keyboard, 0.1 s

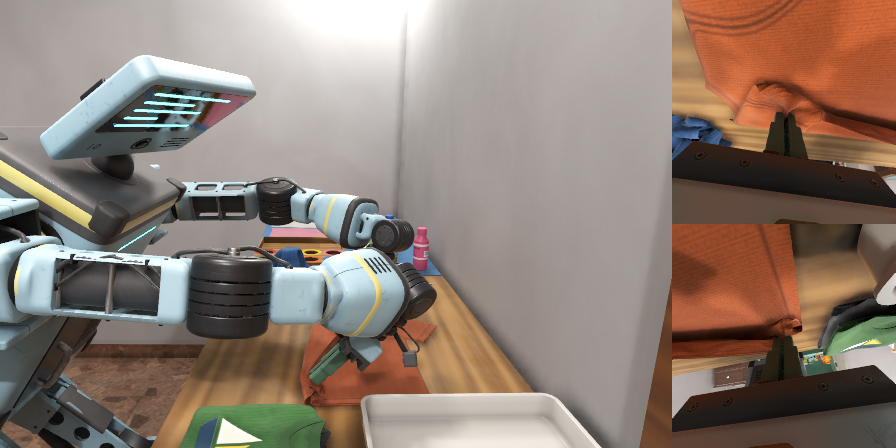R -22 414 685, -69 72 -2, 3 1 -100, 3. L 30 410 931, -44 89 13, -26 1 -97, 4. Base. Camera 455, 0 22 98, 100 -2 0

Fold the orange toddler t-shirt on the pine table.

R> a2 r3 l2 x3 L> a6 r8 s1 q2 l2 x3
